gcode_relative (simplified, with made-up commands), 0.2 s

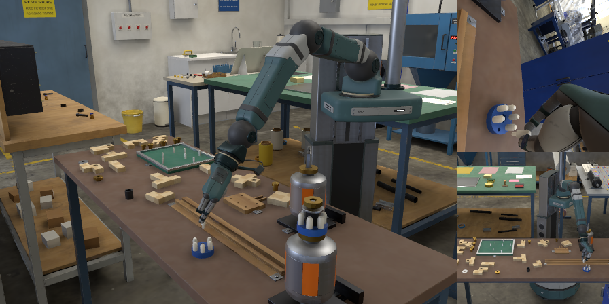R 517 -565 86, -15 -40 -91, 93 -36 0, 1, tips 15 34 124, 16 55 125, 7 45 63. Base. Camera 1526 -570 569, -95 7 -29, 8 100 -2

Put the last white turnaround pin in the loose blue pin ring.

G91 G1 X5.1 Y-3.1 Z-15.9 A-0.1 B0.0 C0.3 S0.0
M100 (thumb) 1.0 0.6 -0.1
